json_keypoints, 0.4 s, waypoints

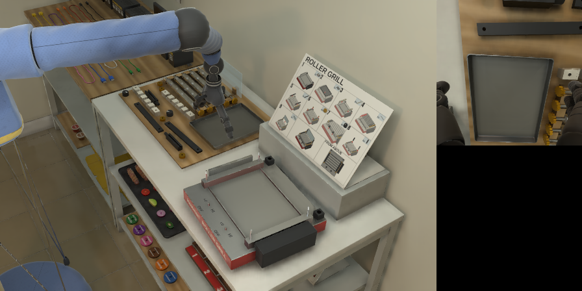R 861 -239 946, 0 1 -100, 10 99 1, 152, tips 0 -119 157, 15 118 161, -15 118 161. Base. Camera -151 -1535 2160, 48 61 -63, 78 -62 0
{"arm": {"points": [860.8, -239.6, 1065.8, 852.1, -324.3, 945.2, 869.4, -152.9, 946.5], "thumb": [0.0, -118.8, 156.7], "index": [15.2, 117.6, 160.5], "middle": [-15.2, 117.6, 160.5]}, "base": [0.0, 0.0, 0.000]}

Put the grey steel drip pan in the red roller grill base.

{"arm": {"points": [893.4, -244.1, 1059.5, 884.6, -328.9, 938.9, 901.9, -157.4, 940.2], "thumb": [0.0, -119.4, 155.9], "index": [15.2, 118.3, 159.9], "middle": [-15.2, 118.3, 159.9]}, "base": [0.0, 0.3, 0.000]}
